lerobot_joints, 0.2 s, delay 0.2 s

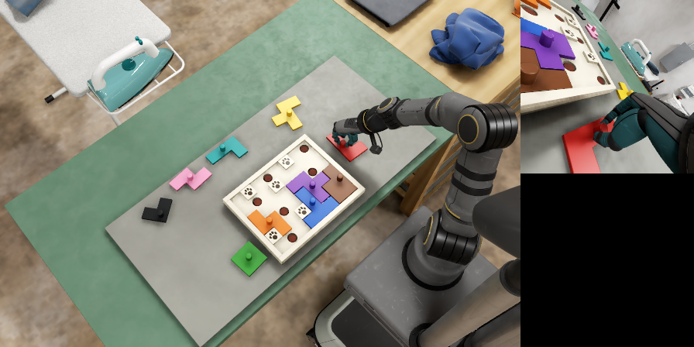R joints 60 26 36 123 51 19 -101, 451 -92 36, 0 0 -100, 91 42 1, 5, tips 13 25 104, 13 48 105, 5 37 60. Torso joints 563. Base. Camera 4 559 1323, 36 -29 -89, -66 -75 -3
{"j1.pos": 59.9, "j2.pos": 25.6, "j3.pos": 36.1, "j4.pos": 123.3, "j5.pos": 50.8, "j6.pos": 19.4, "j7.pos": -100.5, "grip.pos": 6, "thumb_x.pos": 12.8, "thumb_y.pos": 25.0, "thumb_z.pos": 104.1, "index_x.pos": 13.3, "index_y.pos": 48.3, "index_z.pos": 105.1, "middle_x.pos": 5.2, "middle_y.pos": 36.8, "middle_z.pos": 60.3, "t1.pos": 563.5, "forward.pos": 0.0, "left.pos": 0.0, "turn_left.pos": 0.0}

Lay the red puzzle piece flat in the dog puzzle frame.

{"j1.pos": 58.8, "j2.pos": 19.0, "j3.pos": 35.3, "j4.pos": 124.0, "j5.pos": 49.2, "j6.pos": 24.3, "j7.pos": -95.5, "grip.pos": 0, "thumb_x.pos": 13.7, "thumb_y.pos": 37.6, "thumb_z.pos": 100.2, "index_x.pos": 15.4, "index_y.pos": 37.0, "index_z.pos": 101.3, "middle_x.pos": 5.2, "middle_y.pos": 36.8, "middle_z.pos": 56.0, "t1.pos": 563.5, "forward.pos": 0.0, "left.pos": -0.1, "turn_left.pos": 0.0}
